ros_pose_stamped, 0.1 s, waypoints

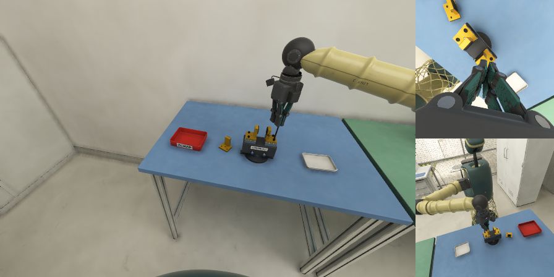R 707 -203 202, 0 0 -100, 39 -92 0, 4. Base. Camera 135 8 548, 78 8 -63, 10 -99 0
pose: {position: {x: 0.7067, y: -0.2033, z: 0.2021}, orientation: {x: -0.980, y: -0.200, z: 0.000, w: 0.001}}
gripper: {position: 0.0040}
base: {forward: 0.0000, left: 0.0000, turn_left: 0.000}

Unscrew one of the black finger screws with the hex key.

pose: {position: {x: 0.7070, y: -0.2039, z: 0.2128}, orientation: {x: -0.981, y: -0.193, z: -0.001, w: 0.000}}
gripper: {position: 0.0000}
base: {forward: -0.0001, left: 0.0000, turn_left: 0.000}
